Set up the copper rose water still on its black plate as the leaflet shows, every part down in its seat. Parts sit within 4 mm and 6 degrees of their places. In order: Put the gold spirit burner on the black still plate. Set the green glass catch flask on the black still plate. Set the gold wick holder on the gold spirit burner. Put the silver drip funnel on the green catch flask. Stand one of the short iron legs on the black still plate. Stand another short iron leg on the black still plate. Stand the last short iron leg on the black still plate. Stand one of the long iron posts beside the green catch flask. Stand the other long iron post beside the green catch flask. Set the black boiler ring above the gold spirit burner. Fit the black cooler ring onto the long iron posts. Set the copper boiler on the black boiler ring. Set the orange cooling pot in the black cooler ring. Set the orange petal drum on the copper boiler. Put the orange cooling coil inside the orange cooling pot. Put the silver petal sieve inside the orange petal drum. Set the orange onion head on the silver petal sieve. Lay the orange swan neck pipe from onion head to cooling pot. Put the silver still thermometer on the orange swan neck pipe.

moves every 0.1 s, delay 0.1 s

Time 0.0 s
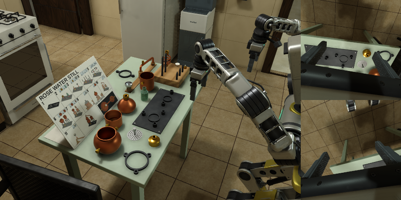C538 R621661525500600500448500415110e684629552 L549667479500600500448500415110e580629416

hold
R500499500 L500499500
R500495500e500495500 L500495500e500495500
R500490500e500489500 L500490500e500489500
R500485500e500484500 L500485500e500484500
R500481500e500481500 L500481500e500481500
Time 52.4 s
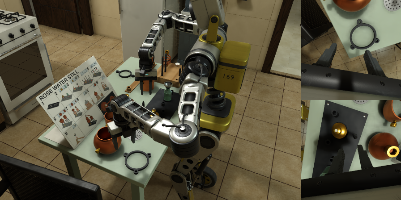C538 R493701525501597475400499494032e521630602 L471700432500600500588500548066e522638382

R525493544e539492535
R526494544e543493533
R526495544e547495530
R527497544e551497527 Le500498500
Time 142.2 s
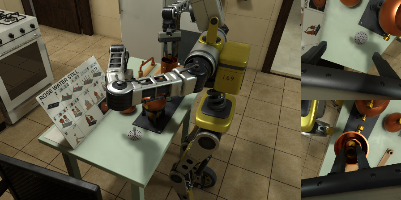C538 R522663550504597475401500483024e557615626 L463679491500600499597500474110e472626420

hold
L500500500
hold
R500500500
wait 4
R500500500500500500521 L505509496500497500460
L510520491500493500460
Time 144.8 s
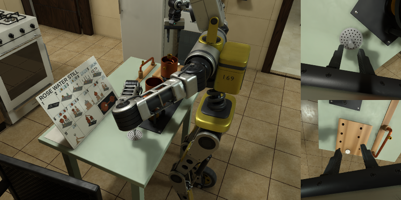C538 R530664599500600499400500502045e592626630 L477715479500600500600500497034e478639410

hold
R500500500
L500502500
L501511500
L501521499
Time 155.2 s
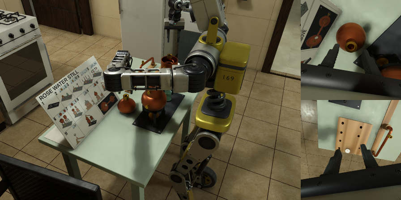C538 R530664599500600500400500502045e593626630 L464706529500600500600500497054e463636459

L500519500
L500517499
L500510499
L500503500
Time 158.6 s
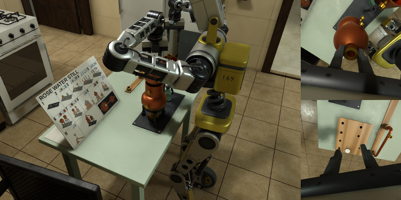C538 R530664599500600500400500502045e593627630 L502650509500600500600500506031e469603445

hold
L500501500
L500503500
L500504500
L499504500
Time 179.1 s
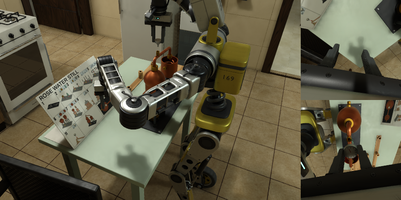C538 R506627519500600500403500526030e527588587 L454679468500600500600500506054e484629403

hold
R500500500
hold
R500501499
R499502497
R499503496
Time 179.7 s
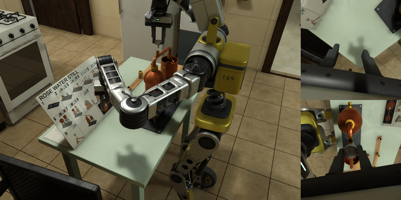C538 R506627519500600500403500526030e527589586 L454679468500600500600500506054e484629403

R498503496
R498504497
R499504497
R500505498500500501500
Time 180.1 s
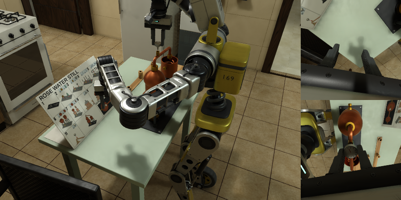C538 R505629517500600500403500526030e526589585 L454679468500600500600500506054e484629403

R500505499
R500505500
R500505501
R500505500
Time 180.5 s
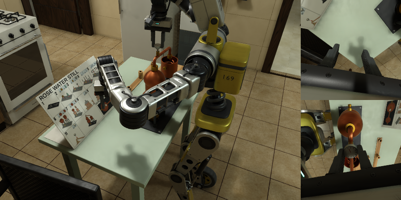C538 R505631517499600500403499526030e525590585 L454679468500600500600500506054e484629403

R500505500
R500505500
R500505500
R500504500
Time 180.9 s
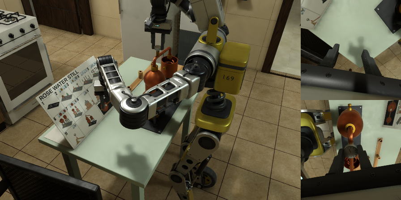C538 R505633517499600500403499526030e525591585 L454679468500600500600500506054e484629403

hold
hold
R500501500501500500522
hold
hold
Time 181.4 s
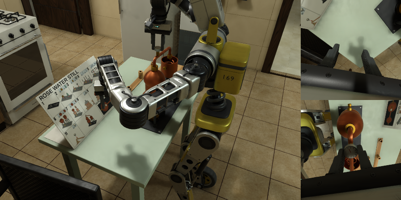C538 R505634517499600500403499526032e524591585 L454679468500600500600500506054e484629403

hold
R500498500
R500492500
R500487504
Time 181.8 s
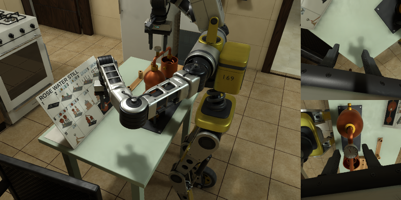C538 R505634517499600501403499526052e524591585 L454679468500600500600500506054e484629403

R501488517
R501493531
R501502541
R501510547
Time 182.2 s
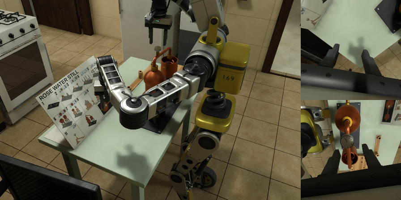C538 R506629524499600501403499526052e528591590 L454679468500600500600500506054e484629403

R500511549e522517539
R501508549e530508535
R501503549e534505532
R501497549e533505527
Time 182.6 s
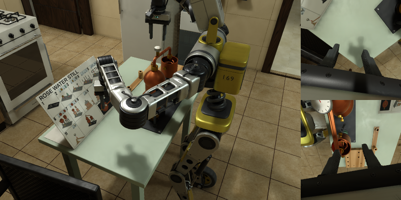C538 R506633545499600500403499526052e537597607 L454679468500600500600500506054e484629403

R501491547e533501521
R501490542e532496514
R501495531e524496509
R500500520e514500506
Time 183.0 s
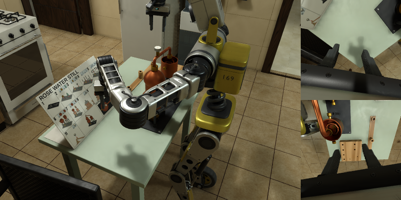C538 R506631565499600500403499526052e552597617 L454679468500600500600500506054e484629403

R500501509
hold
R500500500
hold
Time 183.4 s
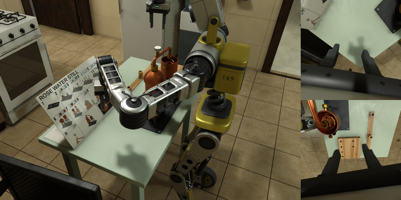C538 R506631571499600500403499526052e556597619 L454679468500600500600500506054e484629403

hold
hold
hold
hold
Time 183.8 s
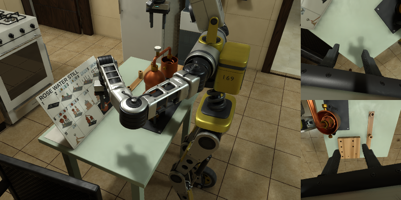C538 R506631571499600501403499526052e556597619 L454679468500600500600500506054e484629403

hold
hold
hold
hold
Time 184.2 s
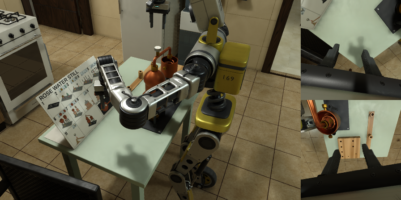C538 R506631571499600501403499526052e556597619 L454679468500600500600500506054e484629403

done
